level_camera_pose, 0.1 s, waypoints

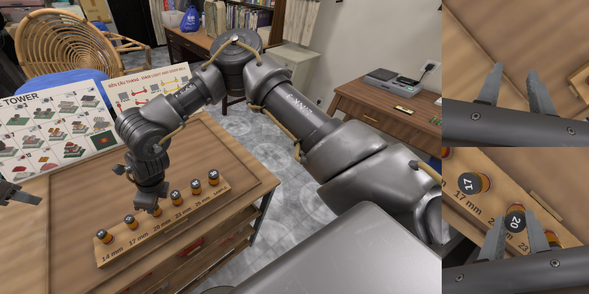R -204 505 259, -21 98 0, 4 1 100, 27. L -514 438 243, 7 97 25, 95 0 -30, 32. Base. Camera 599, 0 71 71, 100 0 0
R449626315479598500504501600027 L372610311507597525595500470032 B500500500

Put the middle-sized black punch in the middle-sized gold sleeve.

R449626315479598500504501600038 L372610311508597524595500469032
